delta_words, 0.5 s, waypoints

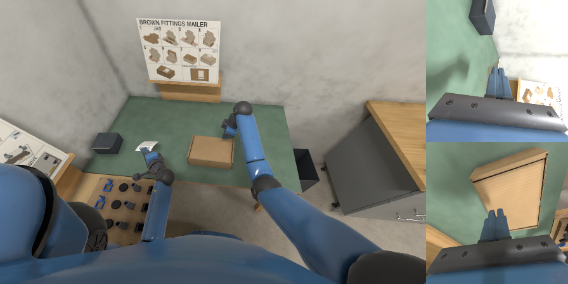R 64 677 510, -26 96 12, -26 5 -96, 4. L -334 665 412, -64 25 72, 2 -94 34, 0. Base. Head 8 55. Camera 835, 0 82 57, 100 0 0

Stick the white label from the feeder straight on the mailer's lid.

R left 8 up 6 away 11 tipnear 4 ccw 7 tipright 4 open 3 L right 148 down 6 away 13 cw 3 open 1 B500500500 E500500
